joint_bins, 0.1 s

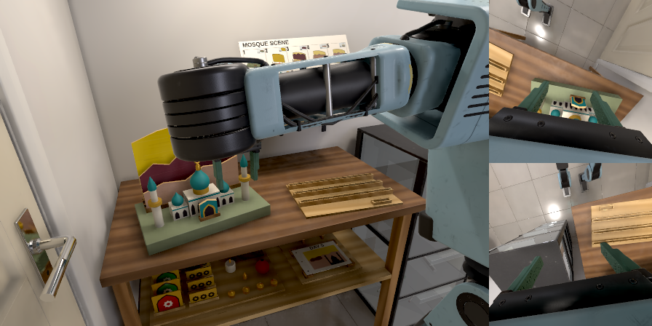R joints 100 38 -82 125 -86 97 -93, 341 -132 279, 0 0 -100, 0 100 0, 110. L joints 110 101 -108 124 -97 84 -146, 274 490 187, 0 1 -100, -17 98 1, 80. Torso joints 505. Base. Camera -337 633 513, 88 -23 -41, -28 -96 -5

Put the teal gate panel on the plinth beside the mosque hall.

done
